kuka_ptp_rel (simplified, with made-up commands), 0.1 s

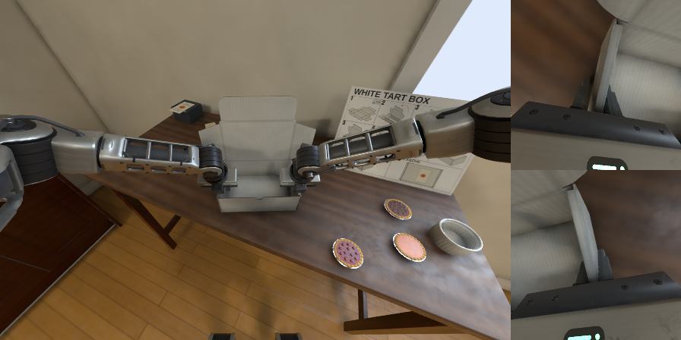R joints 93 28 -125 98 -118 51 -96, 497 -129 20, 36 1 -93, 2 -100 0, 10. L joints 83 29 -111 97 57 -62 83, 494 111 20, 36 1 -93, 3 -100 0, 23. Torso joints 469. Base. Head 0 46. Camera 120 0 493, 70 0 -72, 0 -100 0

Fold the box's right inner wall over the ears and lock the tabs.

R: PTP_REL {A1 -0.05, A2 -0.02, A3 0.00, A4 -0.07, A5 0.00, A6 -0.02, A7 -0.02}
R: GRIP(23.2)
L: PTP_REL {A1 -0.02, A2 -0.04, A3 0.01, A4 -0.08, A5 0.03, A6 0.02, A7 -0.04}
L: GRIP(31.7)
